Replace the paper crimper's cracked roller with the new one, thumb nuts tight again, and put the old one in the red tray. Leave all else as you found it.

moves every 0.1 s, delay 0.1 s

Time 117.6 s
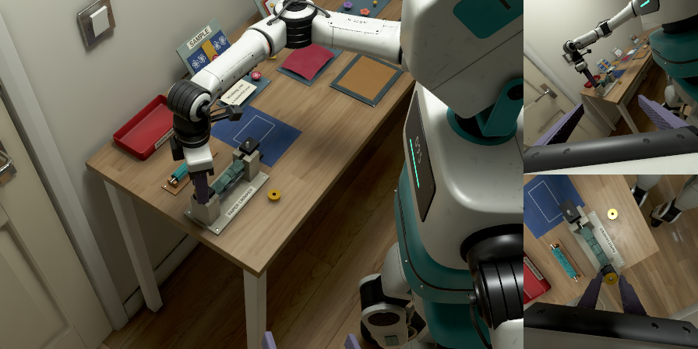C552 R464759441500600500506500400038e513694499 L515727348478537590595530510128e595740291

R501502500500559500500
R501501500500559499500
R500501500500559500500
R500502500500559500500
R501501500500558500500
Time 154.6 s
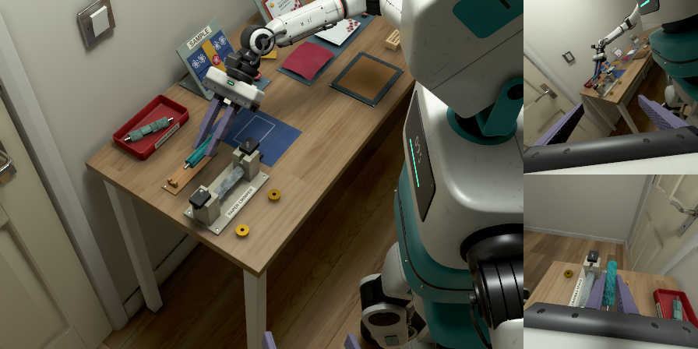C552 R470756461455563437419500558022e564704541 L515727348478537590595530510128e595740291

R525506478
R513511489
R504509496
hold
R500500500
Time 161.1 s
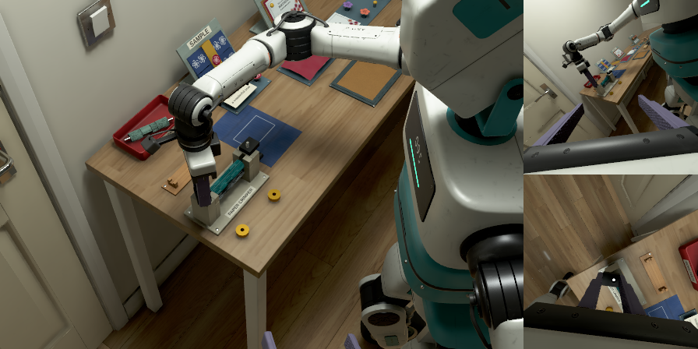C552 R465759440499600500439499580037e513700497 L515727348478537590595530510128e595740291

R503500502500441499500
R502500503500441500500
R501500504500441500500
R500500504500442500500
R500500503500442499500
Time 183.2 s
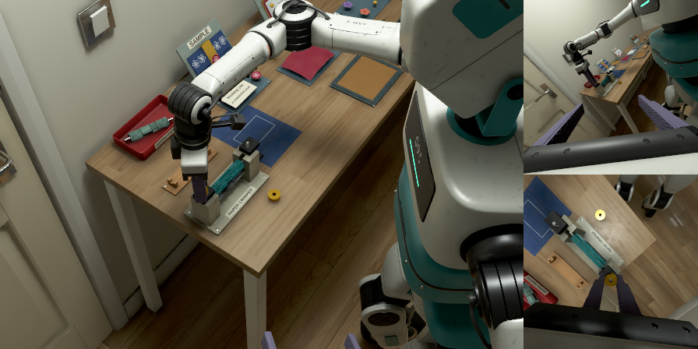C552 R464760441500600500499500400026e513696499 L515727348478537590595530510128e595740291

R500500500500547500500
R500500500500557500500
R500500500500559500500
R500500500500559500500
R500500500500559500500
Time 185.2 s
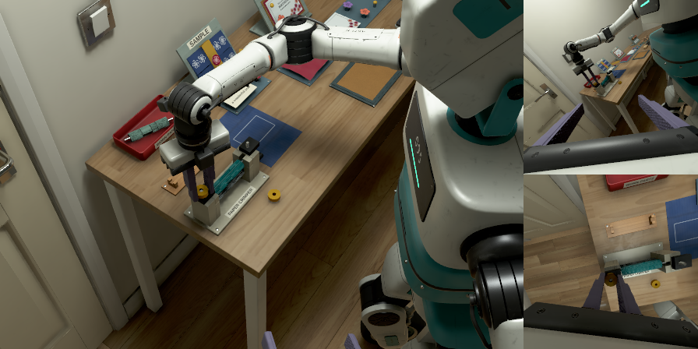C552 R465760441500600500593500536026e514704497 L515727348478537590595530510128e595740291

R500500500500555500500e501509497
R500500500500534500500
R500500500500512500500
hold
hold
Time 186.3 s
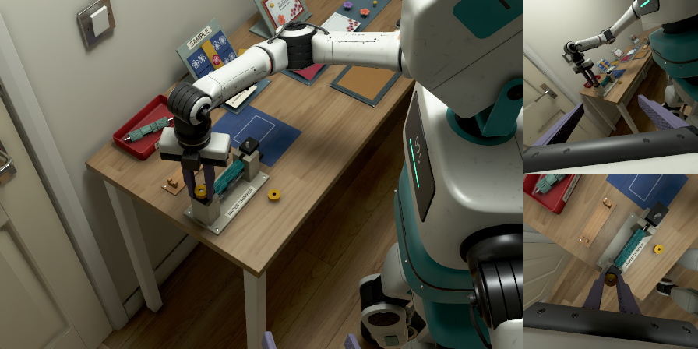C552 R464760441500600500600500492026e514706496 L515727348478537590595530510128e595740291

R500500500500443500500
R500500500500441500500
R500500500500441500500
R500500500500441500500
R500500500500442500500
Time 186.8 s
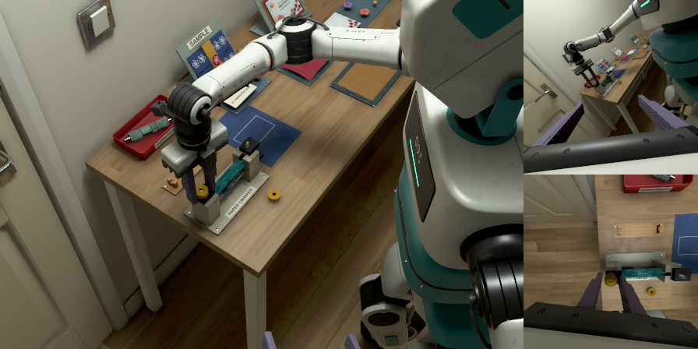C552 R465760441500600500554500584038e513703497 L515727348478537590595530510128e595740291

R500499500500442500500
R500500500500441500500
R500500500500441500500
R500500500500441500500
R500500500500441500500
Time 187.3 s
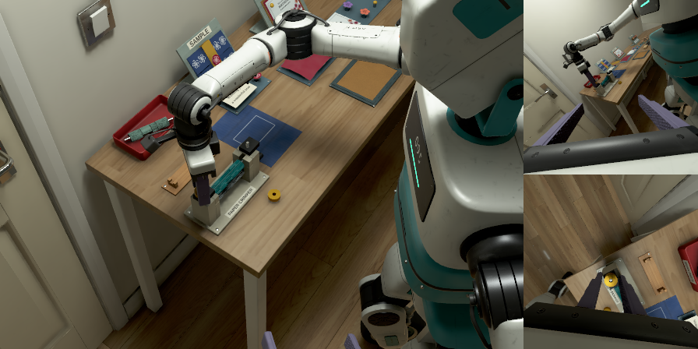C552 R464760441500600500448500586038e513700498 L515727348478537590595530510128e595740291

R500500500500442500500
R500500500500442500500
R500500500500441500500
R500500501500441500500
R500500500500442500500
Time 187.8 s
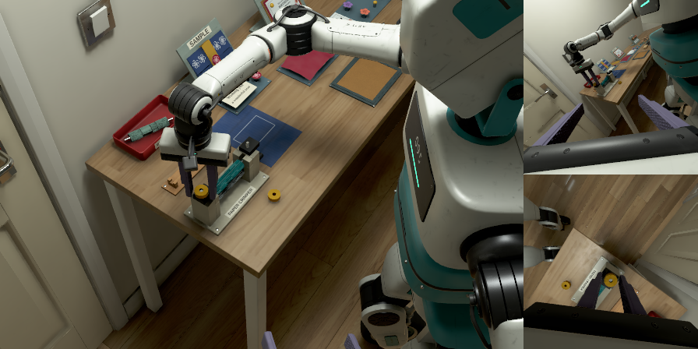C552 R464760441499600500400499491038e513698499 L515727348478537590595530510128e595740291

R500500500500442499500
R500500500501441500500
R500500500501443500470
R500500500500454500500
R500500500500468500500
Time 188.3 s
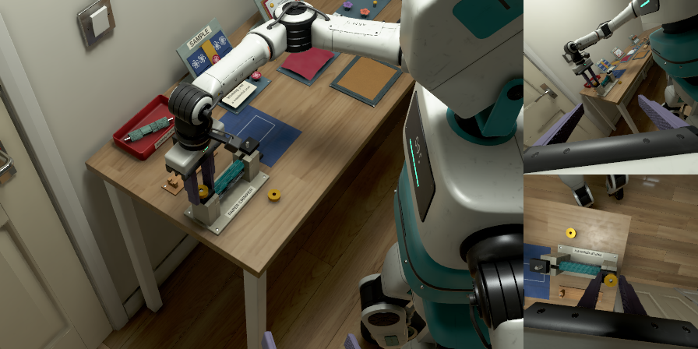C552 R464760441499600500467500406038e513696499 L515727348478537590595530510128e595740291

R500500500500483500500
R500500500500497500500
R500500500500521500500
R500500500500543500500
R500500500500551500500
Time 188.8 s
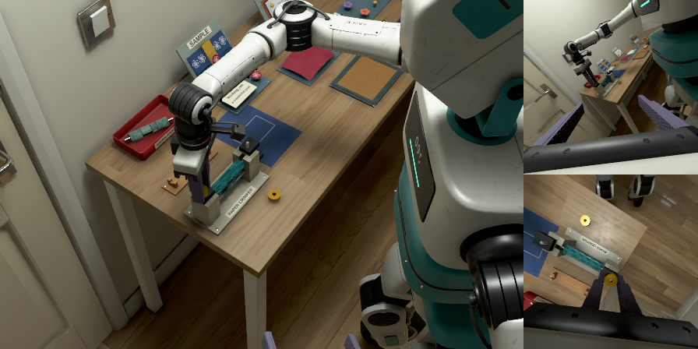C552 R464760441499600500460500408028e513696499 L515727348478537590595530510128e595740291

R500500500500553500500
R500500500500553500500
R500500500500553500500
R500500500500553500500
R500500500500553500500
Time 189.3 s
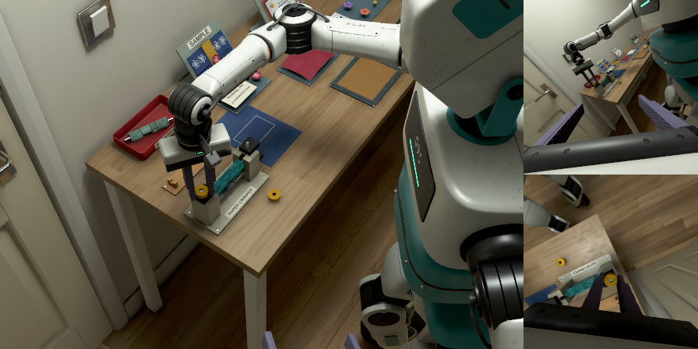C552 R464760441500600501401500484028e513698498 L515727348478537590595530510128e595740291

R500500500500553501500
R500500500500553501500
R500500500500553501500
R500500500500553501500
R500500500500553501500
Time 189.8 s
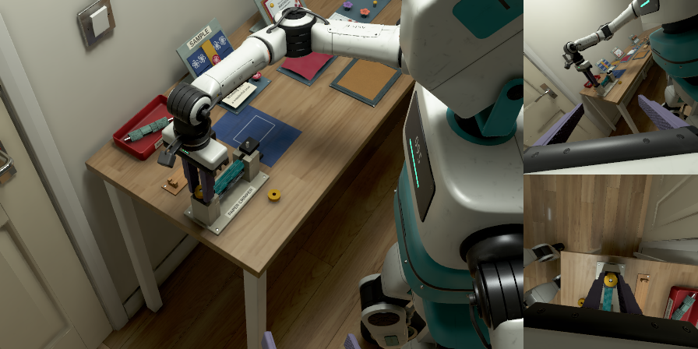C552 R465760441500600500434500575028e513700498 L515727348478537590595530510128e595740291

R500500500500553501500
R500500500500553501500
R500500500500552500500
R500500500500552500500
R500500500500550500500
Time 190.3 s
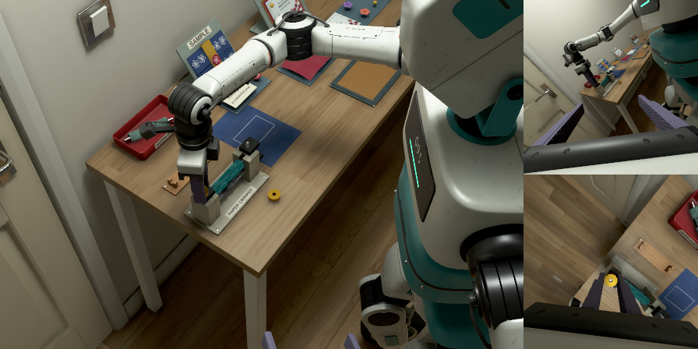C552 R464760441500600500528500596028e513702498 L515727348478537590595530510128e595740291

R500500500500531500500
R500500500500511500500
hold
hold
R500500500500518500500
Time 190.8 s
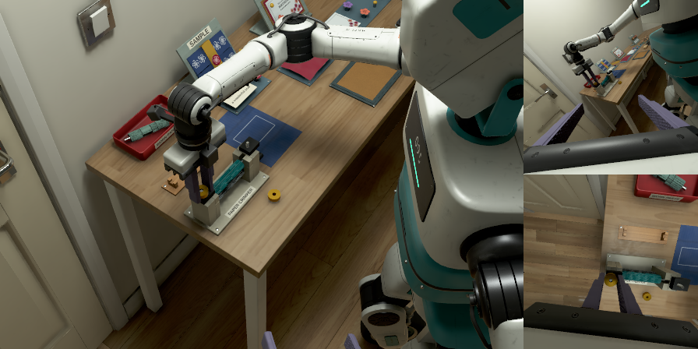C552 R465760441500600500561500579028e513703497 L515727348478537590595530510128e595740291

R500500500500534500500
R500500500500540500500
R500500500500537500500
R500500500500523500500
hold
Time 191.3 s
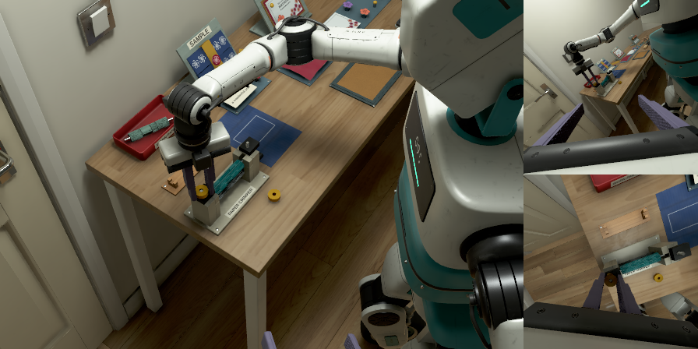C552 R464760441500600500594500534027e514704497 L515727348478537590595530510128e595740291

hold
hold
R500500500500511500500
R500500500500519500500
R500500500500515500500
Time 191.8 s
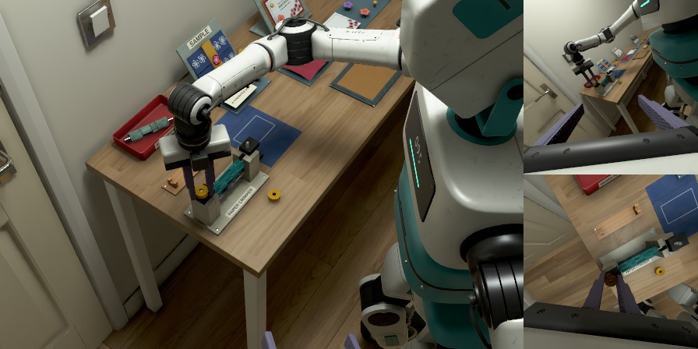C552 R464760441500600500598500520027e514705497 L515727348478537590595530510128e595740291

hold
hold
R500500500500503500517
hold
hold
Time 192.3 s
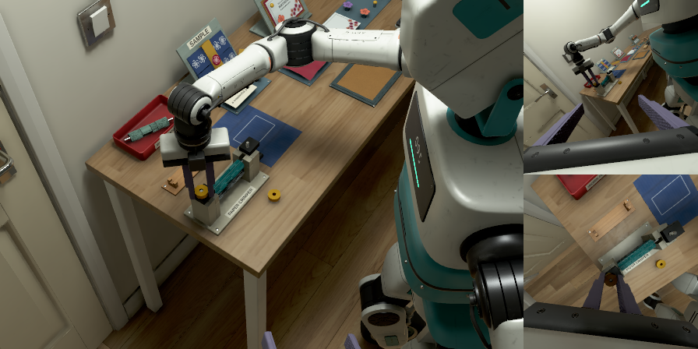C552 R464760441500600500599500515027e514705497 L515727348478537590595530510128e595740291

hold
hold
hold
hold
hold
R500492500
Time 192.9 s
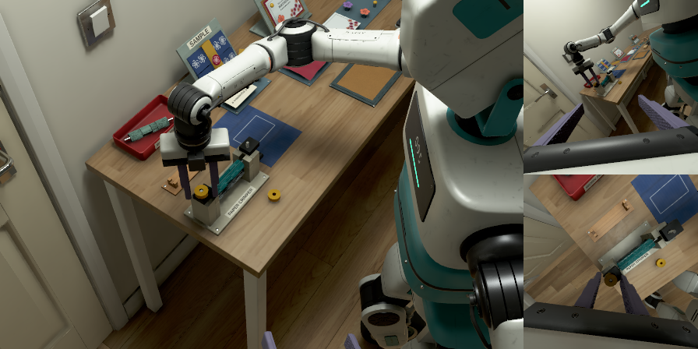C552 R464760441500600500599500513044e514705497 L515727348478537590595530510128e595740291

R501484502500498500500
R508481512500489500500e504487515
R517482524500481500503e511485529
R524489535500477500500
R527497539500477499505
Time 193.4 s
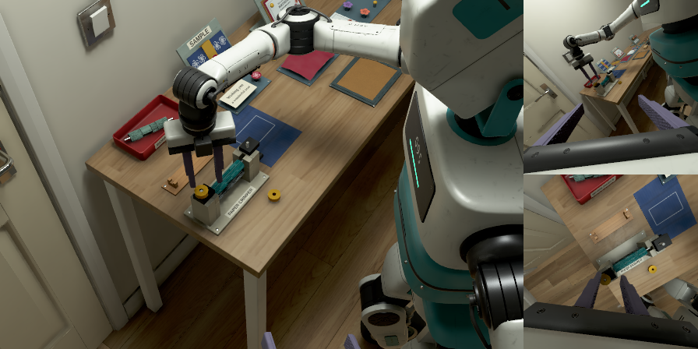C552 R469752448499600500595501532044e518700508 L515727348478537590595530510128e595740291

R528500541500477499500
R529500541500477499505
R529502541500477499500
R527506538500477499500
R518516526500481499500
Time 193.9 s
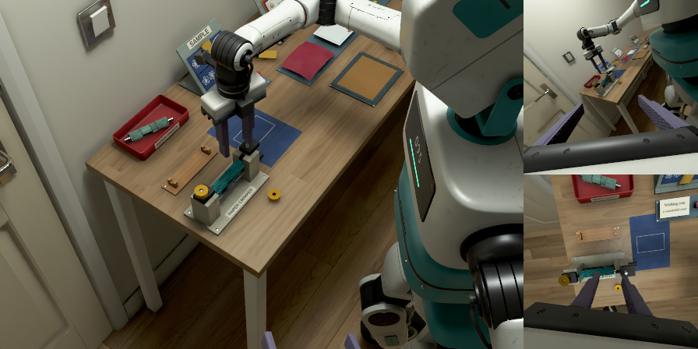C552 R487753473499600499568501573050e536699528 L515727348478537590595530510128e595740291

R509525513501486499500
R503524504501492500500
R500518501500497500460
R500510500500500500460
R500503499500500500460
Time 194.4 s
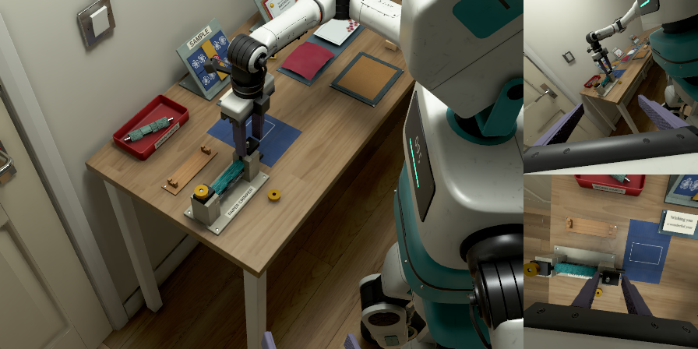C552 R489764476500600500557500582050e541702531 L515727348478537590595530510128e595740291

R500500500500500500500
R500499500500500500460
hold
hold
hold
R500495500
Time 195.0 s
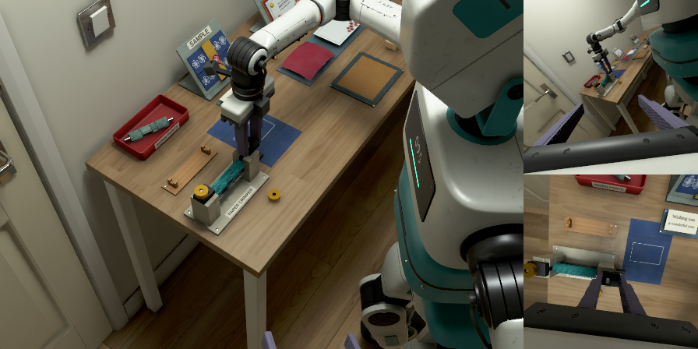C552 R489763476500600500557500582037e541702531 L515727348478537590595530510128e595740291

R500490500
R500490500
R500493500500496500500
R498496501500476500500
R497499502500453500500
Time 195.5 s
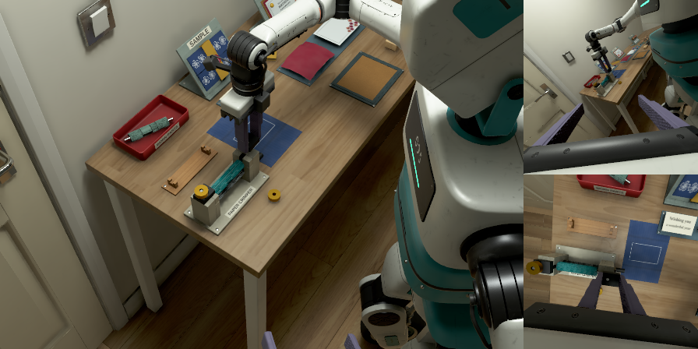C552 R489759476500600500551500586037e540701531 L515727348478537590595530510128e595740291

R496500501500443500500
R496500500500442500500
R497500499500442500500e497494499
R497500498500441500500
R497500498500441500500
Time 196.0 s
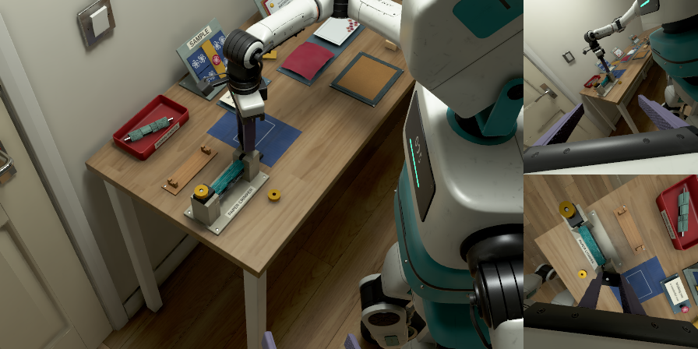C552 R487759476500600500449500586037e539699530 L515727348478537590595530510128e595740291

R498500497500441500500
R498500497500441500500
R499500496500441500500
R500500496500441500500
R501500496500441500500
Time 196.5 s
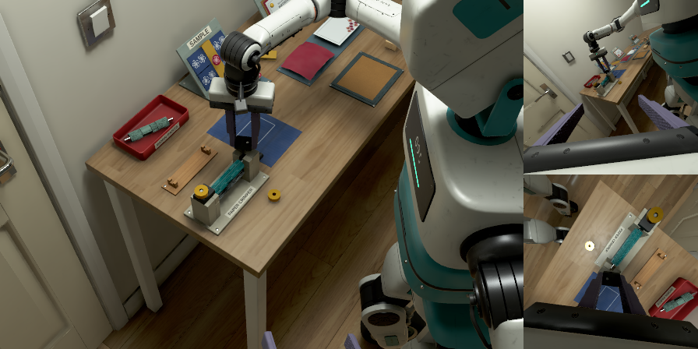C552 R486759474500600500400500491037e537699529 L515727348478537590595530510128e595740291

R502500497500441500500
R502500498500445499500
R501500499500466499500
hold
hold
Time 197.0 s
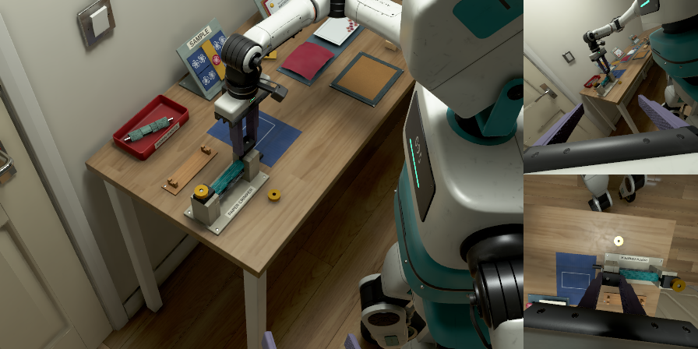C552 R487759473500600500442500418037e537699529 L515727348478537590595530510128e595740291

R500500500500500500500
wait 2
R501501500
R501502500
R501503500
R500504500
R500503501
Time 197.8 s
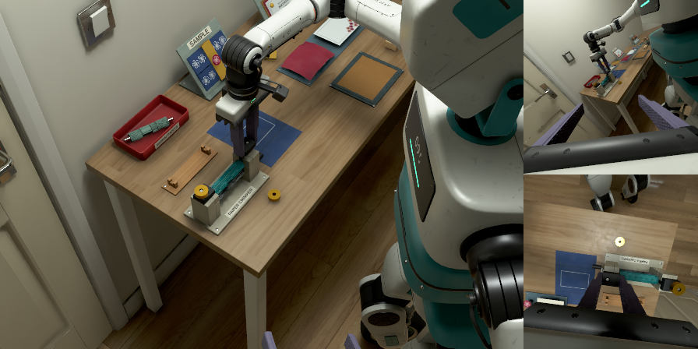C552 R487761473500600500442500418037e537699529 L515727348478537590595530510128e595740291

hold
R500500500
hold
R500501500
R500503500
R500505500
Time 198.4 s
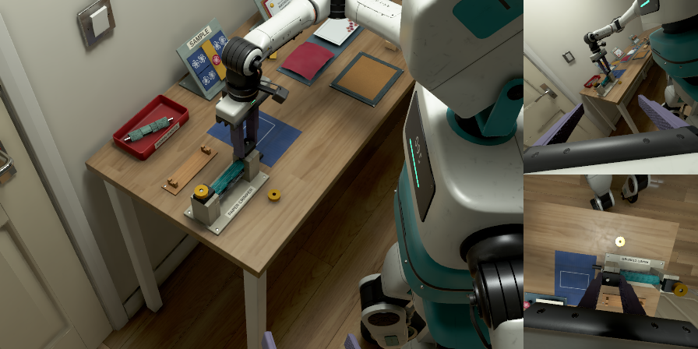C552 R487762473500600500442500418037e537699529 L515727348478537590595530510128e595740291

R500506500
R500505500500500501513
R500503500
hold
hold
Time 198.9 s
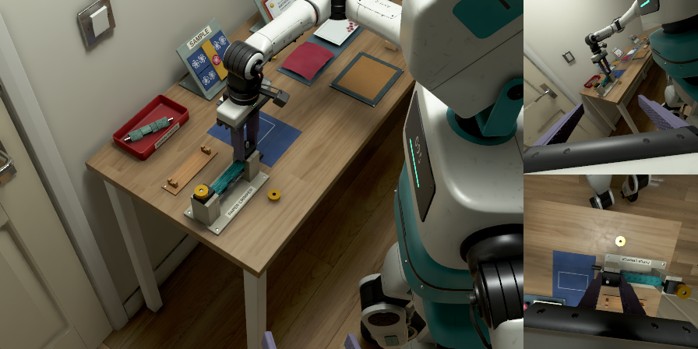C552 R487764473499600500442500418037e538700529 L515727348478537590595530510128e595740291

hold
hold
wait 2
R500492500
R501483499
R507474492500504500500e496487499
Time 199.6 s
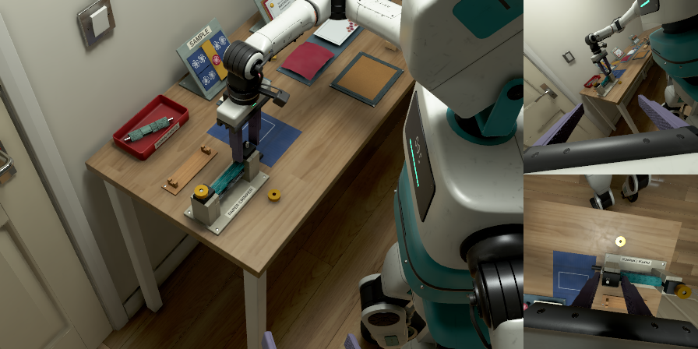C552 R487760473500600500442500418050e537699529 L515727348478537590595530510128e595740291

R516471483500508499497
R526483474500509499500
R532501469500510500500
R528521472500511500500
R520537480499511499500
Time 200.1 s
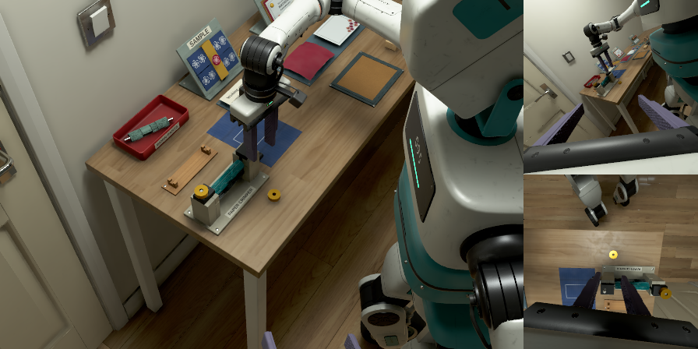C552 R500756460499600501428500430047e534698526 L515727348478537590595530510128e594740291

R511546489499509499500
R504546496500508500500
R501535499500506500500
R500523500499504500500
R500511500
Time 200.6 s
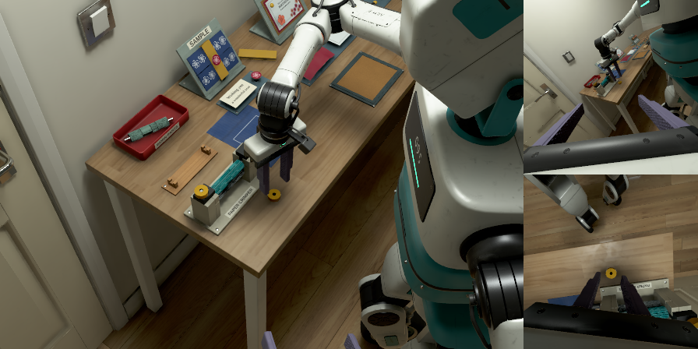C552 R503777457500600500420500441047e535707525 L515727348478537590595530510128e594740291

R500503500
hold
hold
R500507500
R500514500
R500517499
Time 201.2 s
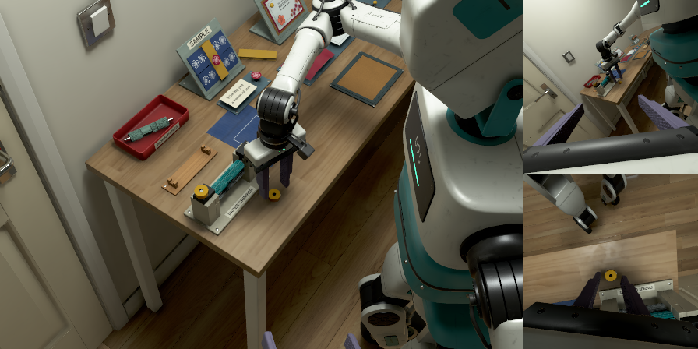C552 R503780457500600500419500441047e535709525 L515727348478537590595530510128e595740291

R500516500
R500509500
R500503500
hold
R500500500500500500462
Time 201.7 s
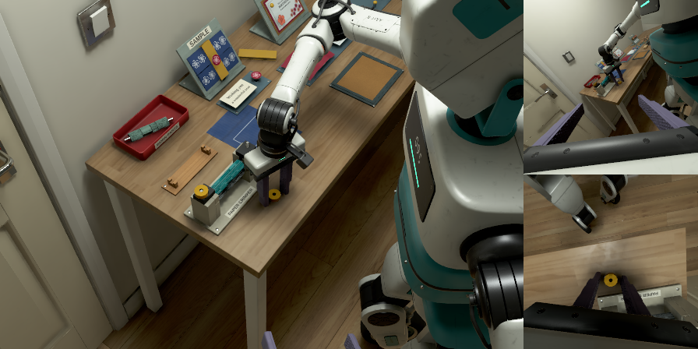C552 R503785457500600500419500441047e536710524 L515727348478537590595530510128e595740291

hold
hold
hold
hold
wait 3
R500492500500497500500
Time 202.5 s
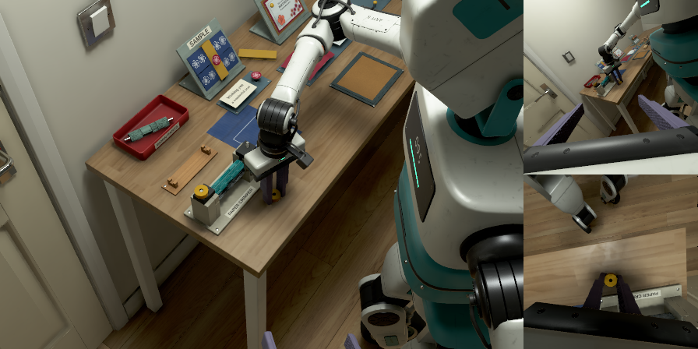C552 R503785457500600500419500441026e536710524 L515727348478537590595530510128e595740291

R500481500500491500500
R500467500500481500500
R500456500500471500500
R498450502500466500500
R495450506501464500500
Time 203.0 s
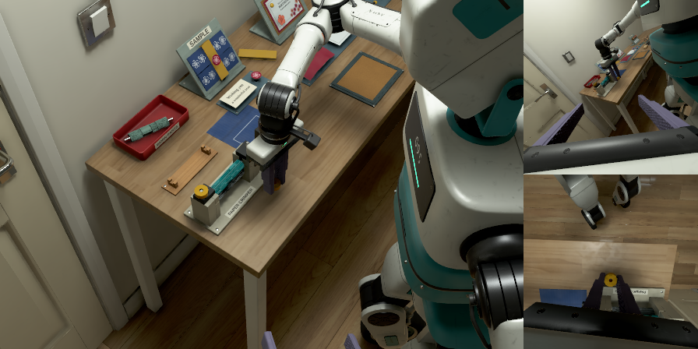C552 R503766457500600499450499413026e534702526 L515727348478537590595530510128e595740291

R487458515501459499500
R478469525500456499500
R472483533500458499500
R470496534500464500500
R478506525500473501500e506496505
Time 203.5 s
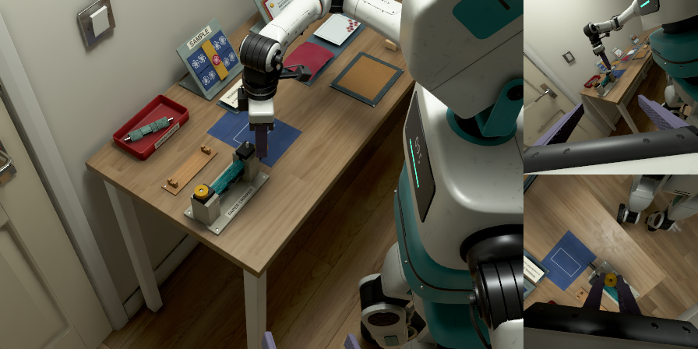C552 R493752469501600499517499402026e537695529 L515727348478537590595530510128e595740291

R489511513501481501500
R496507505501489501500
hold
hold
hold
